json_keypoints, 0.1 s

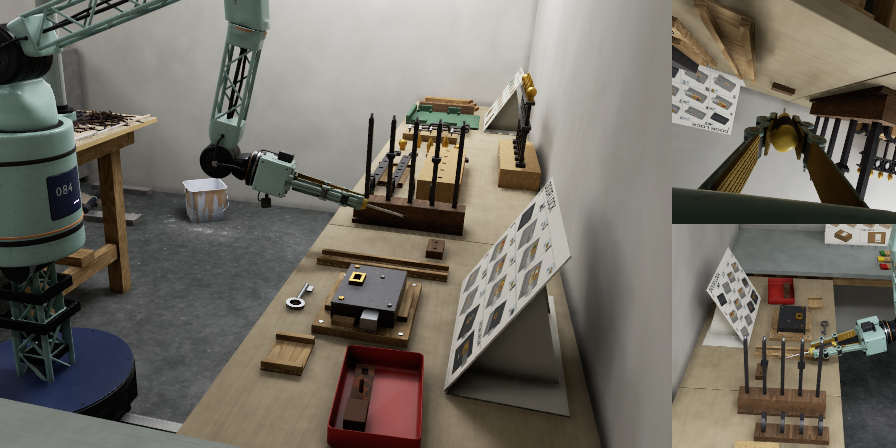R 889 72 879, 96 16 -25, -19 97 -14, 30. Base. Camera 1167 -1349 1362, -20 91 -35, 97 23 4
{"arm": {"points": [774.1, 53.0, 909.2, 893.6, 47.4, 882.5, 883.9, 95.8, 875.6]}, "base": [0.0, 0.0, 0.000]}

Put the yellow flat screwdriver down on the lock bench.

{"arm": {"points": [772.1, 51.7, 862.5, 891.1, 60.7, 846.1, 887.6, 80.8, 844.9]}}
